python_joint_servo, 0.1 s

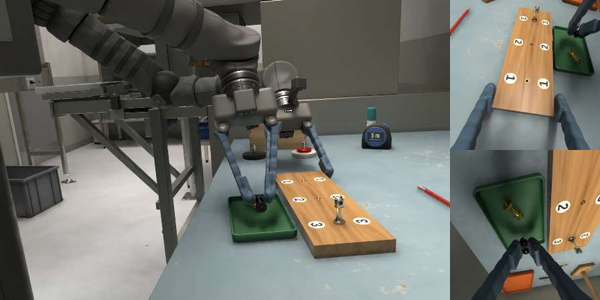R joints 84 -15 -118 45 -134 102 102, 634 20 829, 26 -45 -85, 92 39 7, 11. L joints 36 31 -25 69 -126 85 -87, 657 224 802, 28 -65 -70, -92 -40 0, 101. Camera 778 -446 1009, -37 90 -22, 93 37 -7
right.servo_j([1.459, -0.269, -2.057, 0.779, -2.340, 1.775, 1.783])
right.gripper.move(0.011)
left.servo_j([0.635, 0.538, -0.440, 1.197, -2.206, 1.478, -1.518])
left.gripper.move(0.101)

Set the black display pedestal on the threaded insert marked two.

right.servo_j([1.475, -0.065, -1.848, 1.033, -2.383, 1.629, 2.015])
right.gripper.move(0.009)
left.servo_j([0.635, 0.538, -0.440, 1.197, -2.206, 1.478, -1.517])
left.gripper.move(0.091)
